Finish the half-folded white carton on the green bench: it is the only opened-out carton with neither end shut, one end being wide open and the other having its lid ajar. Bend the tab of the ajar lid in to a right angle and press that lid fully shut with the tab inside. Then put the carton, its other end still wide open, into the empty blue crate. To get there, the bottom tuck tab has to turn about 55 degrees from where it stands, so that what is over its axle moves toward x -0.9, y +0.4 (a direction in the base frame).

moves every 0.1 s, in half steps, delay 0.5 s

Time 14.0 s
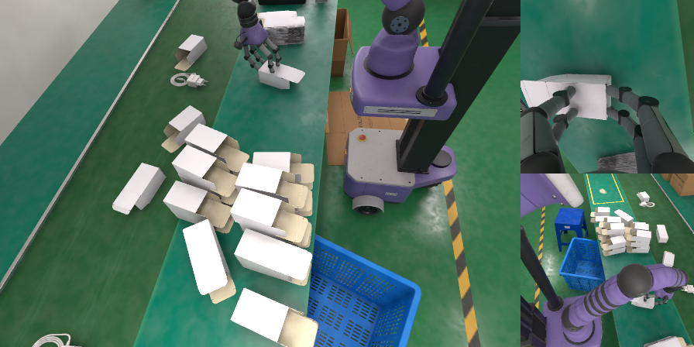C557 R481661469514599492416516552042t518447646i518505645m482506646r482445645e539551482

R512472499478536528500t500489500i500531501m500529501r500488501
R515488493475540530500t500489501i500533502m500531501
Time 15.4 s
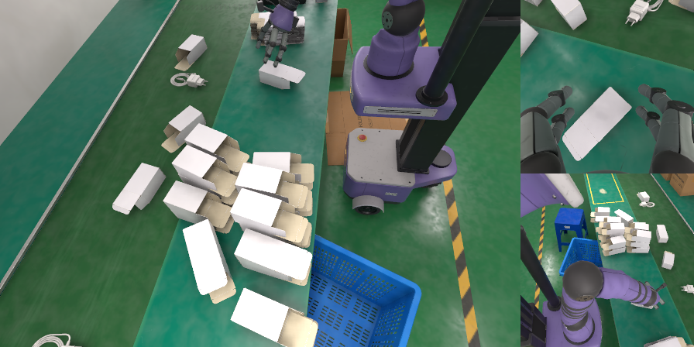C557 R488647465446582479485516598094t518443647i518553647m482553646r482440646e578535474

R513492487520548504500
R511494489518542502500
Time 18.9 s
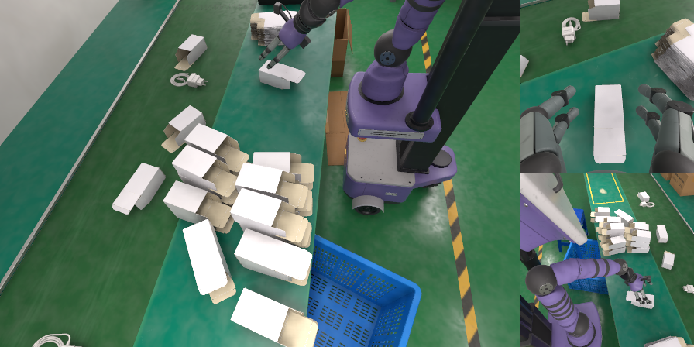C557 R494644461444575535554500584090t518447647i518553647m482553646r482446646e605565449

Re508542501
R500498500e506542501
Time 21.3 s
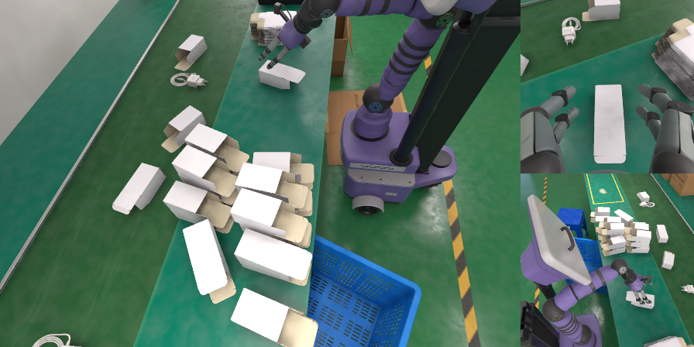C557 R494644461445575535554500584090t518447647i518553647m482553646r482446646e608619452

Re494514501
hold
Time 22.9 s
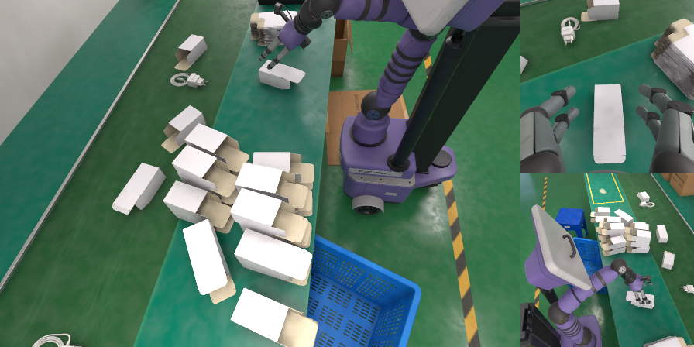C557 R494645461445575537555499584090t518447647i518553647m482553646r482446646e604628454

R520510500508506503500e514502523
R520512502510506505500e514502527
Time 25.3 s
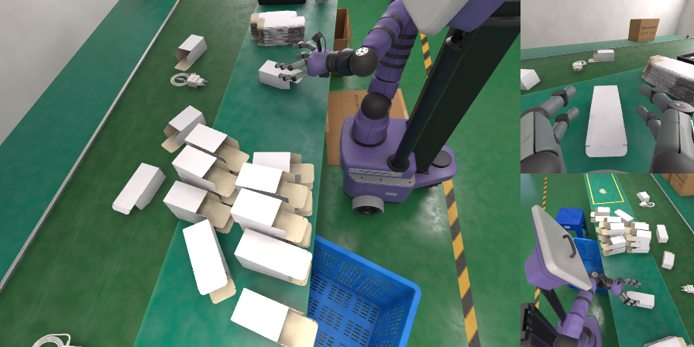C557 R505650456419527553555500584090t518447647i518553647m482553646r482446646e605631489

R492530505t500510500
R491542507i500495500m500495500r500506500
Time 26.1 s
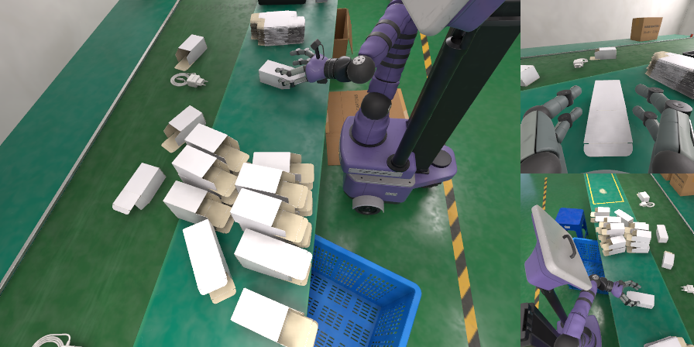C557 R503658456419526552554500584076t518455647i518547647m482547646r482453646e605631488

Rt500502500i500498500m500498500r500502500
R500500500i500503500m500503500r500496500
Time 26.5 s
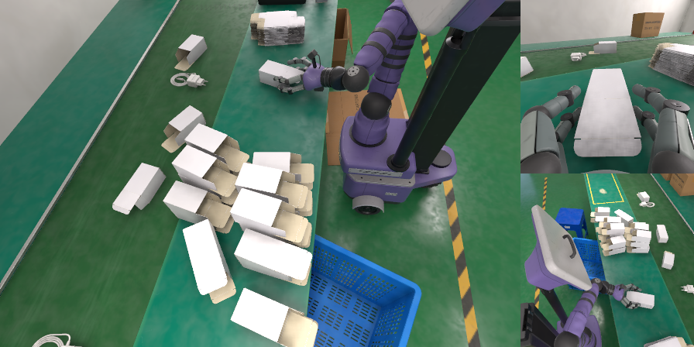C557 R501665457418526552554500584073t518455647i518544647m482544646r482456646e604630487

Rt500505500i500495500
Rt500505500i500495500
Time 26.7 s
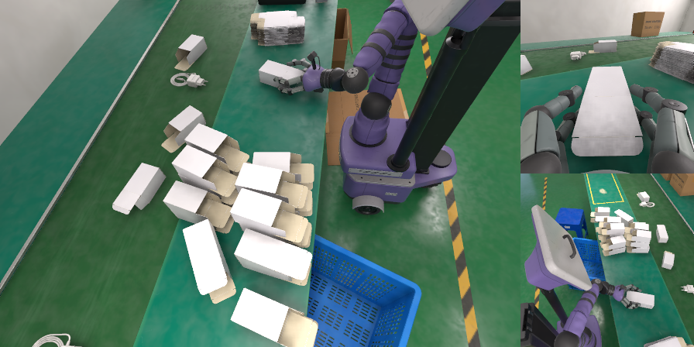C557 R501666457418526552554500584065t518458647i518539647m482539647r482461646e604630487

Rt500505500i500495500m500495500r500505500
Rt500501500i500499500m500499500r500501500
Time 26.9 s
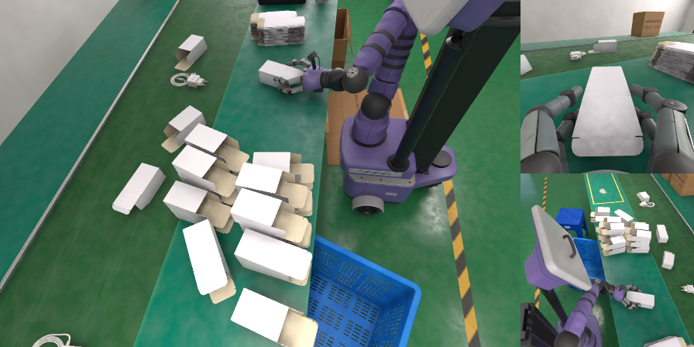C557 R501666457419526552554500584069t518457647i518543647m482542646r482458646e604630487

Rt500504499i500493499m500494499r500506499
Rt500505499i500492499m500492499r500507499
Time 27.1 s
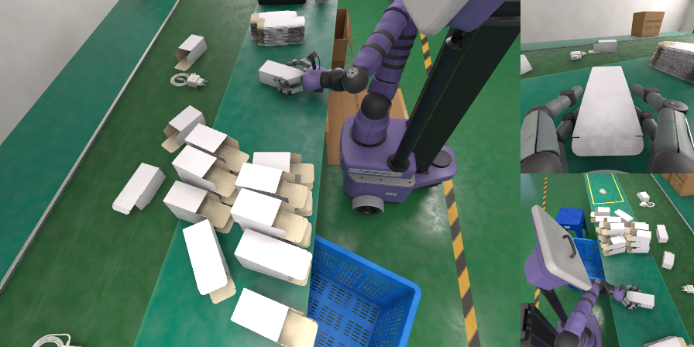C557 R501666457419526552554500584066t518459647i518540647m482541647r482459646e604630487

Rm500493499
hold
hold
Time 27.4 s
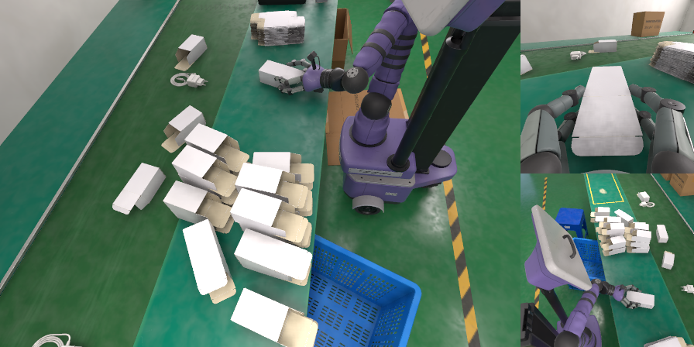C557 R501666457419526552554500584059t518462646i518538647m482537646r482462646e604630487

R504480482502494502500
R508460459504482504500e500504518
R511446439505468510500e505510534
R513438423505454516500e512516543
R522432412506444522500e515522555
R532432409504440524500e512526563
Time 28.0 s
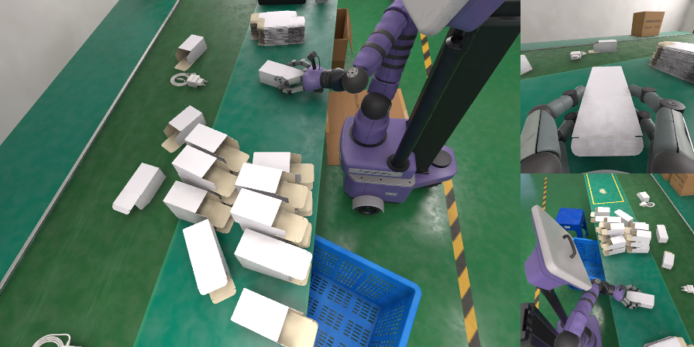C557 R501666457419526552554500584059t518462646i518538647m482537646r482462646e604630487

R544436410502438524500e508530566
R555438413500440524500e502530564
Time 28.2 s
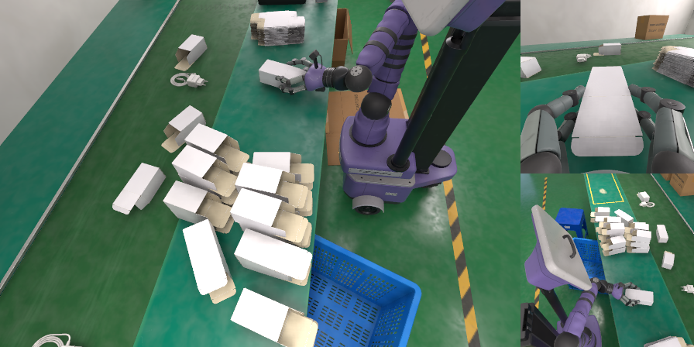C557 R502662453415524547548499588059t518462646i518537647m482537646r482462646e604630489

R563442414498442522500e491530559
R569444414496442520500e482526550
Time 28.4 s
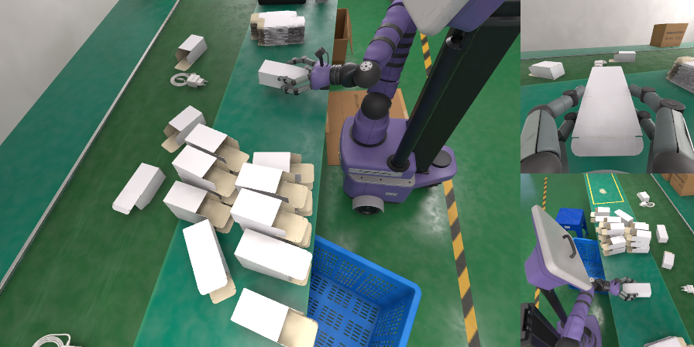C557 R503655444407518533533500594059t518462646i518537647m482537646r482462646e605632493

R573448415493444517500e477518540
R575454415491446515500e470510527
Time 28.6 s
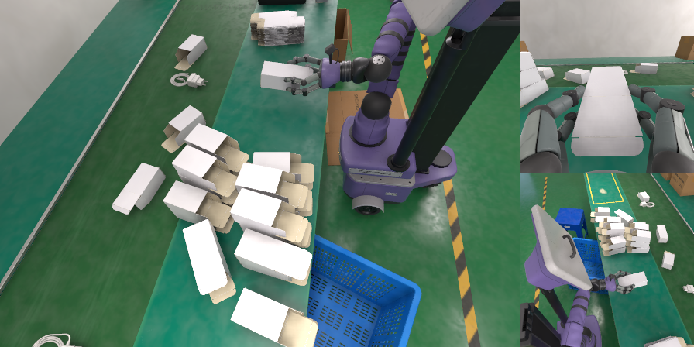C557 R506647433401509511511500599059t518462646i518537647m482537646r482462646e607635500

R577464411491448513500e463504513
R576474409493450509500e456496502
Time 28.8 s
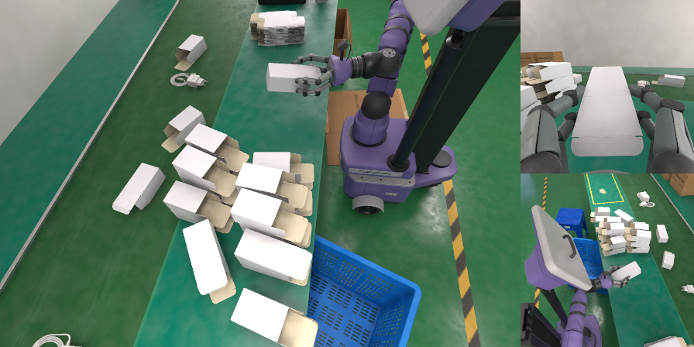C557 R512640423401500489489500599059t518462646i518537647m482537646r482462646e607638507

R574488405496450504500e451488488
R570502402498452502500e446480475
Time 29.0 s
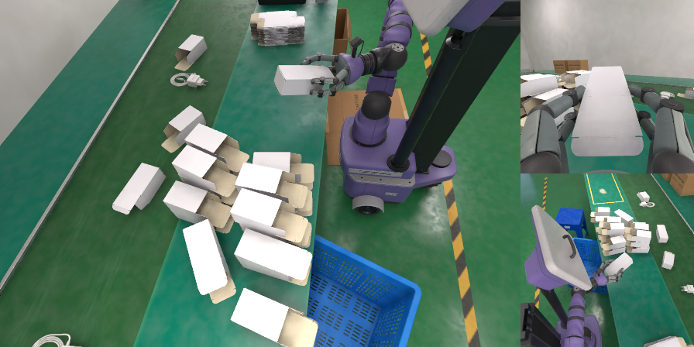C557 R520634413406493468468499595059t518462646i518537647m482537646r482462646e605641512

R562526400502458498500e448476458
R552548401508466495500e455472446
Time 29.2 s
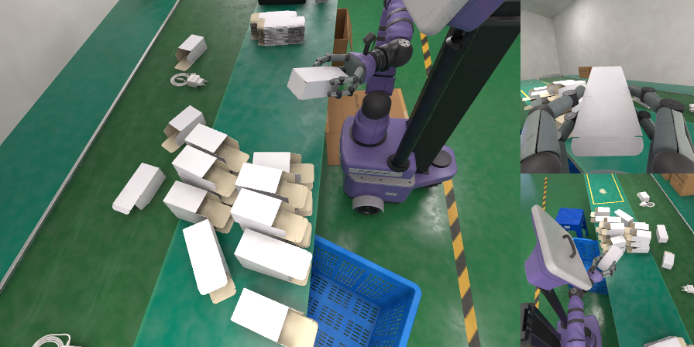C557 R529628403415486450449500586059t518462646i518537647m482537646r482462646e602642515

R540570406515474493500e464470437
R529584413519480490500
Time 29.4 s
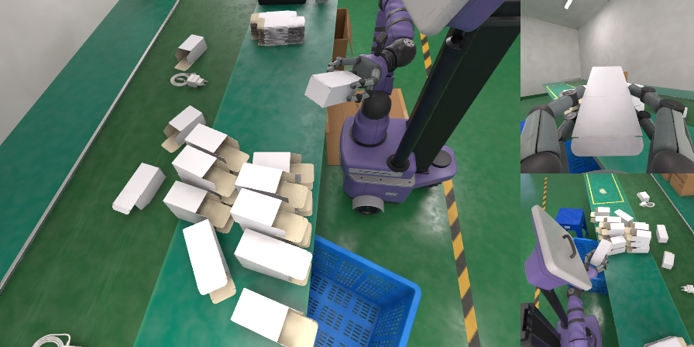C557 R537625392426482435434500575059t518462646i518537647m482537646r482462646e597641515

R515594422521486488500
R508602427523490488500
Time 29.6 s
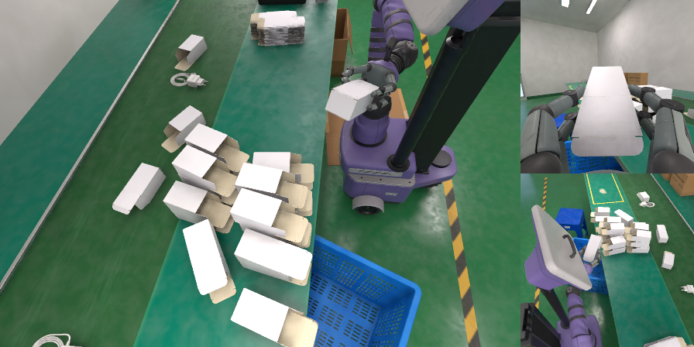C557 R546625381439481423422500562059t518462646i518537647m482537646r482462646e592639512

R500606432523492490500
R494606436523496490500
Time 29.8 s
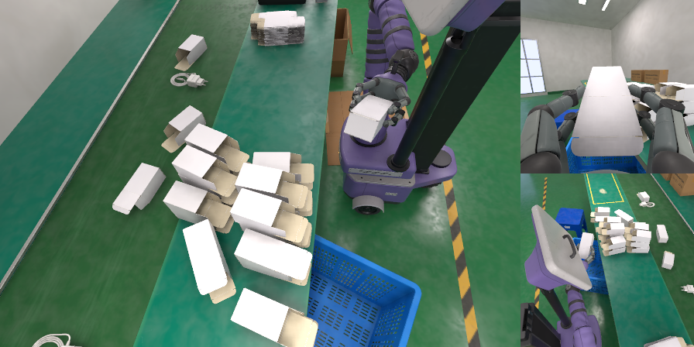C557 R552630370449484415414500551059t518462646i518537647m482537646r482462646e587636506

R489608441523498490500
R485610443523500490500
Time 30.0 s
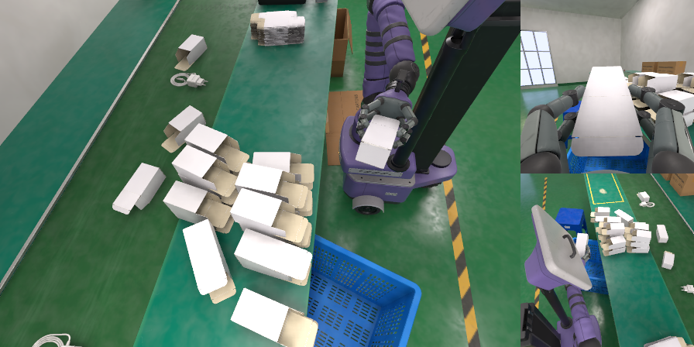C557 R555640360455492411411500545059t518462646i518537647m482537646r482462646e584633498

R483610443523500490500
R479610444521500490500
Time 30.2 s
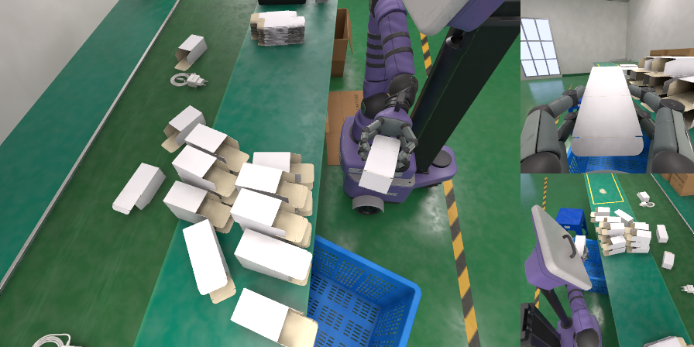C557 R556654350460504409409500541059t518462646i518537647m482537646r482462646e584629485

R473610448519502492500
R471610448517502492500
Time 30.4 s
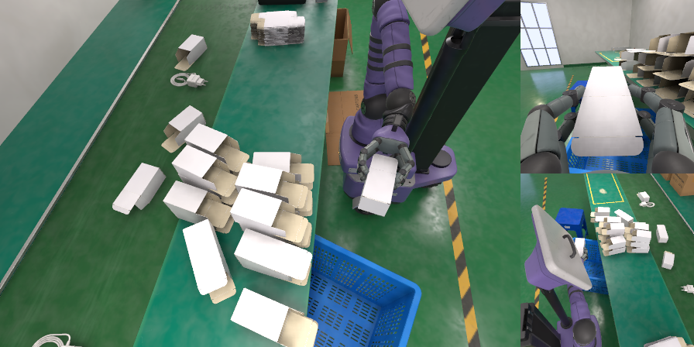C557 R556663345461511409408500539059t518462646i518537647m482537646r482462646e585628480

R469610448517502492500e510528387
R467610449517502492500e500536388
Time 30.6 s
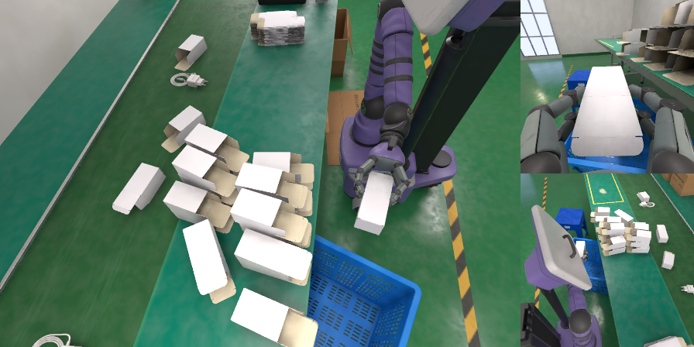C557 R554676338462521410408500539059t518462646i518537647m482537646r482462646e586626469

R467610449515500493500e487540393
R464606453515500493500
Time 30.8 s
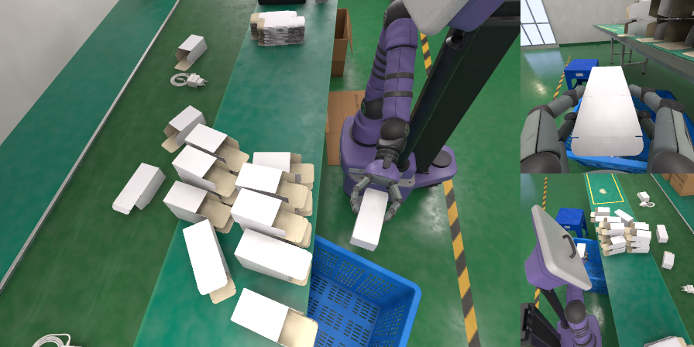C557 R551692330463532413408500539059t518462646i518537647m482537646r482462646e589627451

R473588462514500495500
R479564472510500495500
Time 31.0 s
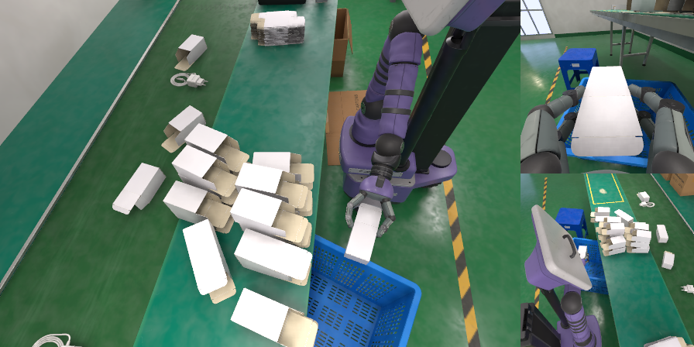C557 R549701326463537415408500540059t518462646i518537647m482537646r482462646e589628444

R489534485
hold
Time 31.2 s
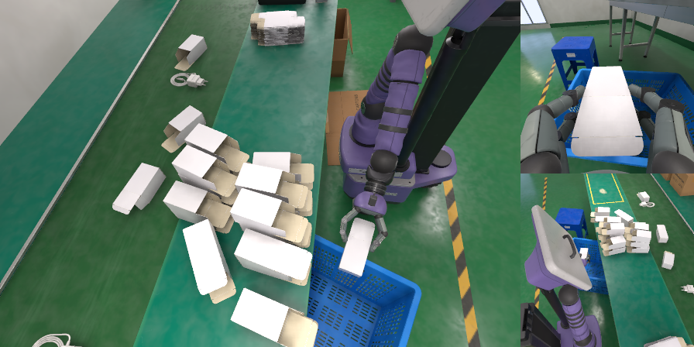C557 R546713320463544418409500541059t518462646i518537647m482537646r482462646e590632432

hold
hold
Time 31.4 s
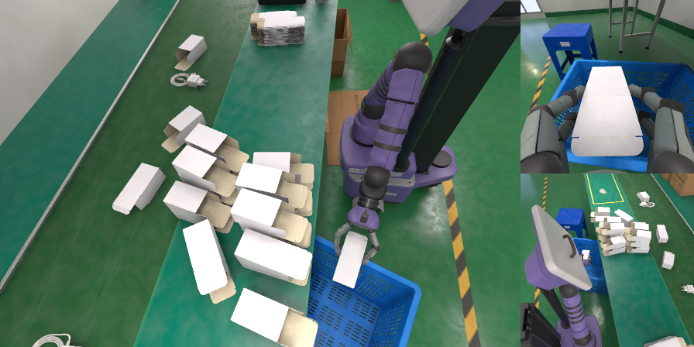C557 R542726315464549421409500541059t518462646i518537647m482537646r482462646e587637421

hold
R500500500
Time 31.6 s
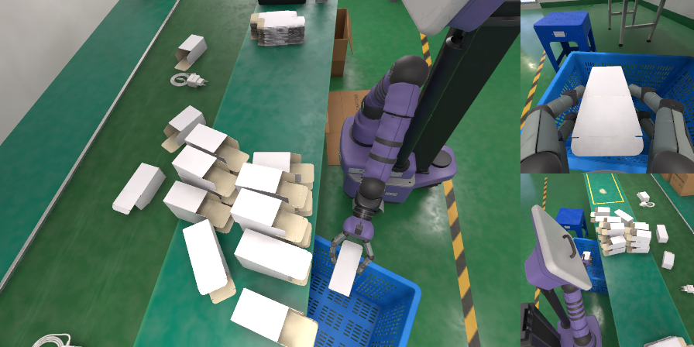C557 R539733312465553423409500541059t518462646i518537647m482537646r482462646e584641414

R496512496502500500500
R487534489504500498500
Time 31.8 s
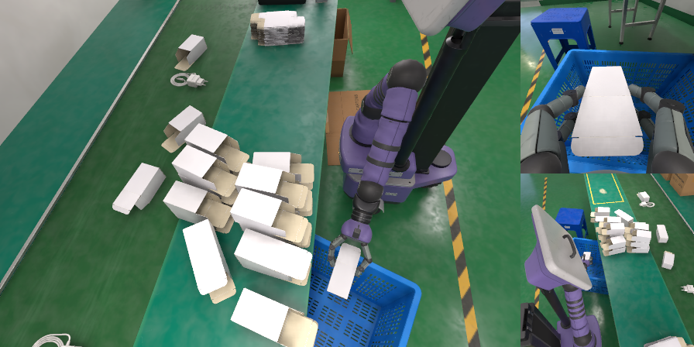C557 R539735311466554423409500541059t518462646i518537647m482537646r482462646e583642413

R478556480506502497500
R469574471510504495500
R465582465513504493500
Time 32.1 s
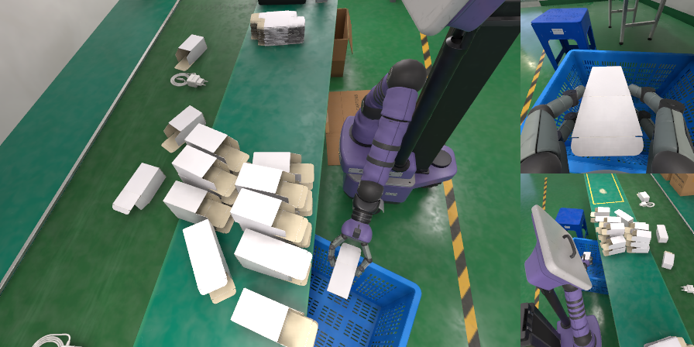C557 R539735311466554423409500541059t518462646i518537647m482537646r482462646e583642413

R463586465517506492500
R469588467521506490500
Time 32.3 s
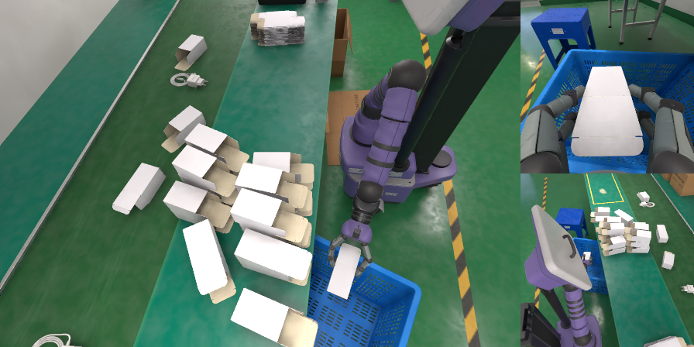C557 R538736311466554423409500541059t518462646i518537647m482537646r482462646e583642413

R473588470523506488500
R478590478523506488500
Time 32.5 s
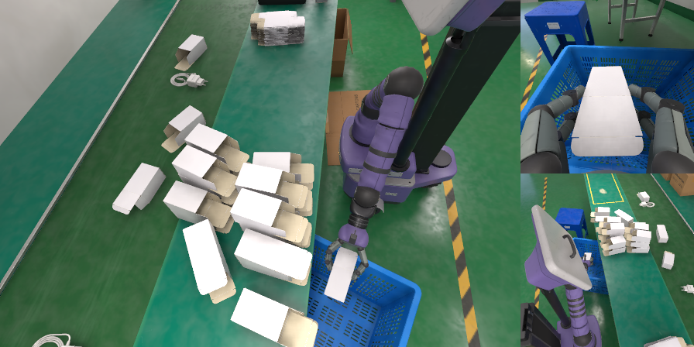C557 R536742309466556425409500541059t518462646i518537647m482537646r482462646e581646408

R487594485525506486500
R494594495527506484500
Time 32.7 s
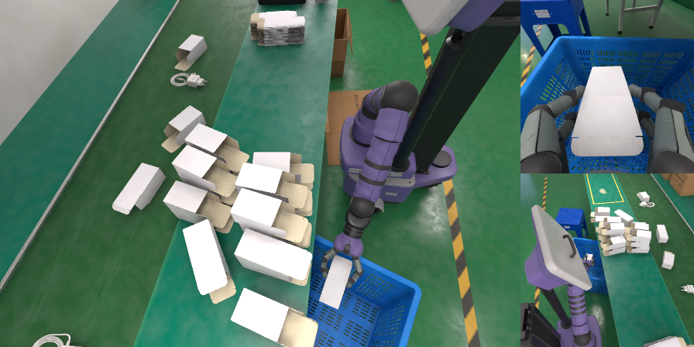C557 R532751305466561428410500543059t518462646i518537647m482537646r482462646e577652402

R498592502529506483500e479572466
R503588512531504483500
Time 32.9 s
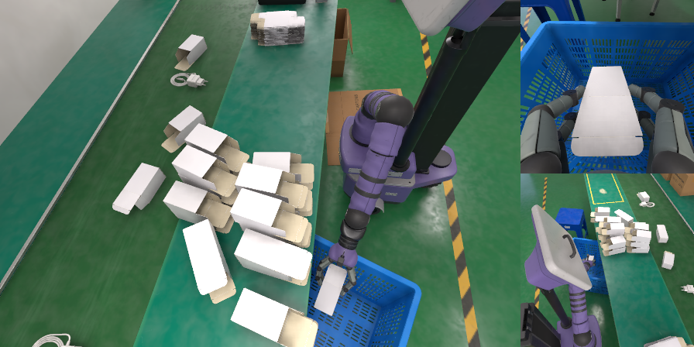C557 R528764301467569436411500546059t518462646i518537647m482537646r482462646e573663392

R508578517531502483500
R508566523528502481500
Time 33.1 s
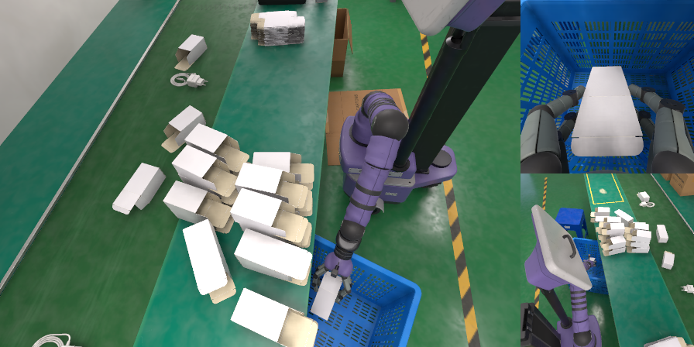C557 R526772299469575441412500547059t518462646i518537647m482537646r482462646e572667390

R506554528528502481500
R503550532530500481500
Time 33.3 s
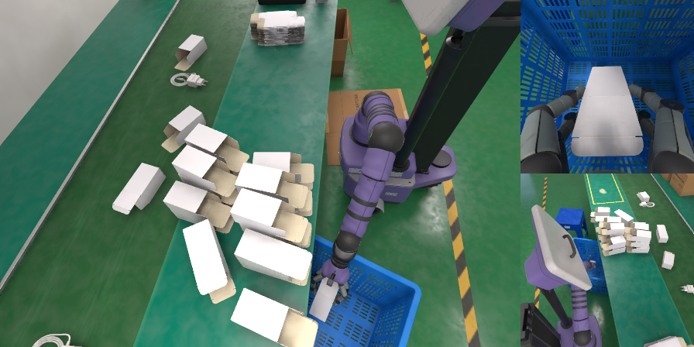C557 R525782298472582450413500549059t518462646i518537647m482537646r482462646e571675385

R499550536530498481500
R495556539529498483500
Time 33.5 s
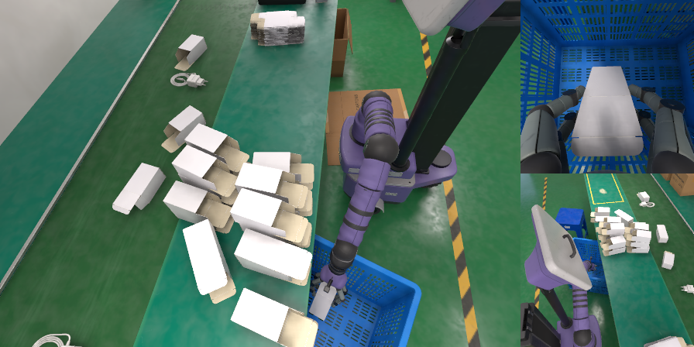C557 R526795300478591464414500551059t518462646i518537647m482537646r482462646e567687381

R491566537525498486500
R491570531519498488500
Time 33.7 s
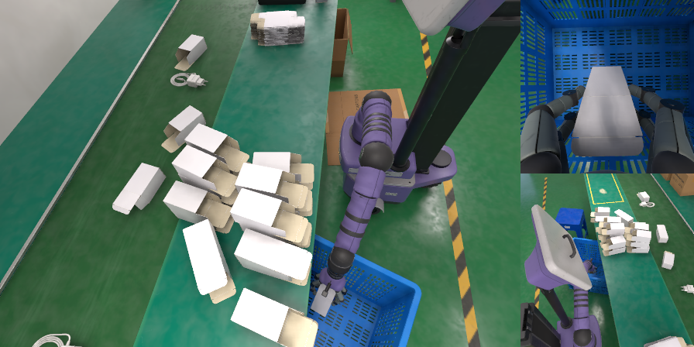C557 R527800303483594472414500551059t518462646i518537647m482537646r482462646e565690380

R490562523513500493500
R495548514508500495500
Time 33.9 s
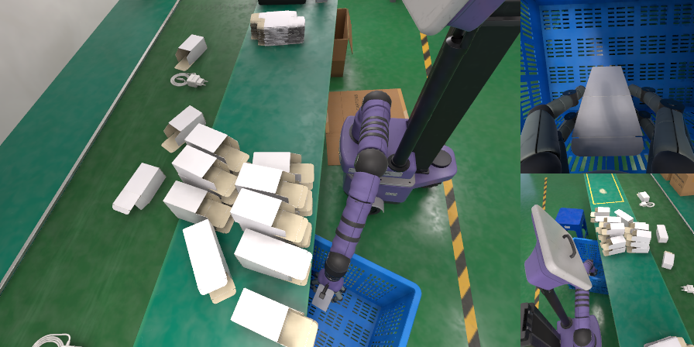C557 R527806306490598483414500552059t518462646i518537647m482537646r482462646e562697379

R495534510
R496520504
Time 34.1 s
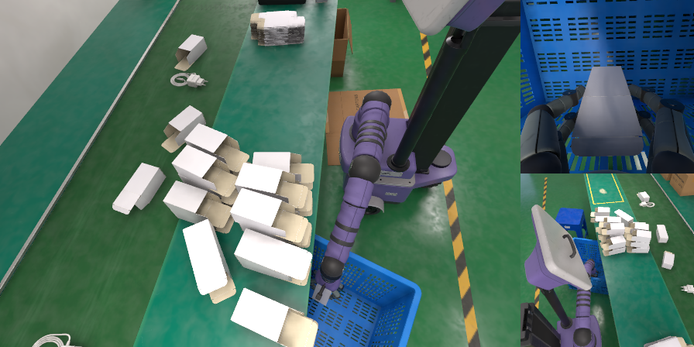C557 R527812311496600494414500551059t518462646i518537647m482537646r482462646e559705378

hold
hold
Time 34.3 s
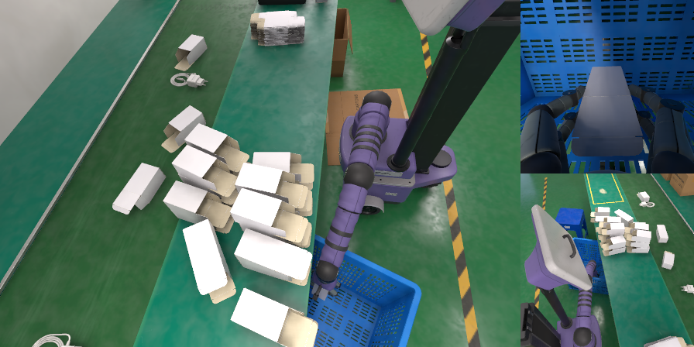C557 R526822315502600503413500550059t518462646i518537647m482537646r482462646e556719378

R500498500
hold
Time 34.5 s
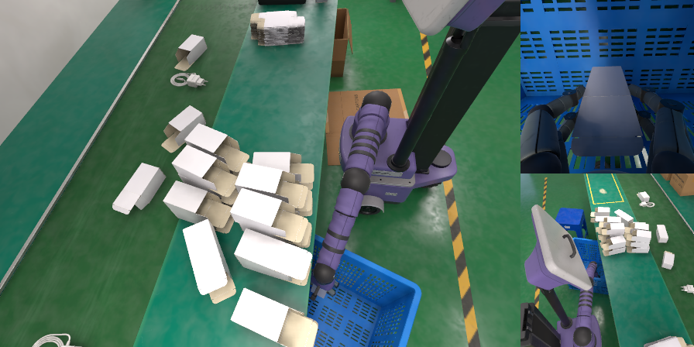C557 R526826317503600505414500550059t518462646i518537647m482537646r482462646e555722379

R500502500
R500506502
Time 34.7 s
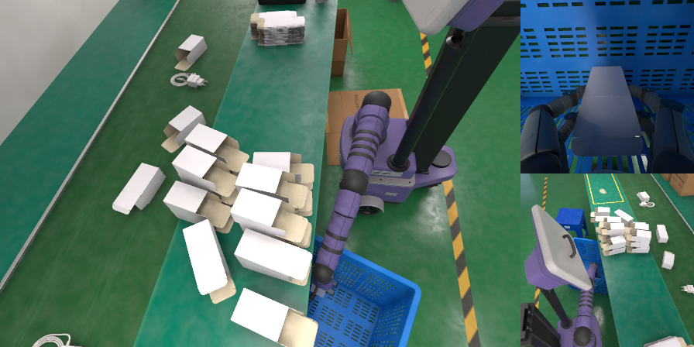C557 R525828317503600505414500550059t518462646i518537647m482537646r482462646e555724379

R500508504502500500500
R502508504
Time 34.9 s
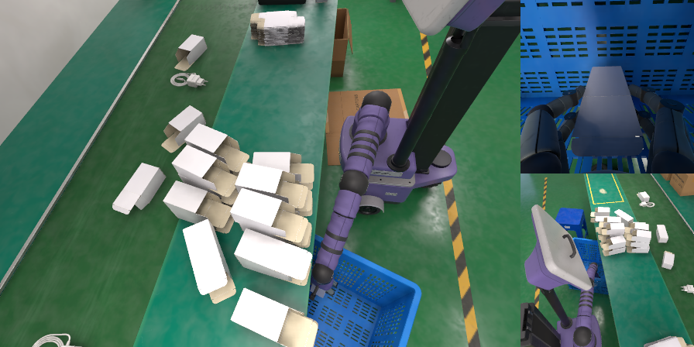C557 R525829317503600505414500550059t518462646i518537647m482537646r482462646e555724379

R502510504
R502510504
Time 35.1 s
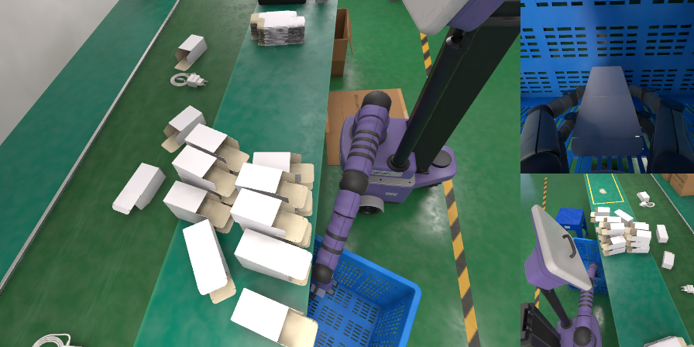C557 R525829317503600505414500550059t518462646i518537647m482537646r482462646e555724379

R500510504
R500510504
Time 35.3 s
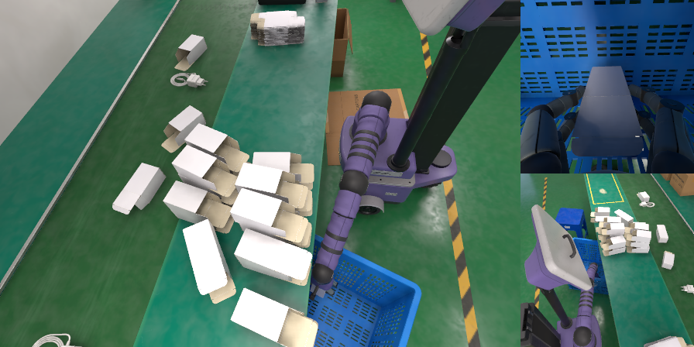C557 R525829317503600505414500550059t518462646i518537647m482537646r482462646e555725379

R500512504
R500510504502500498500
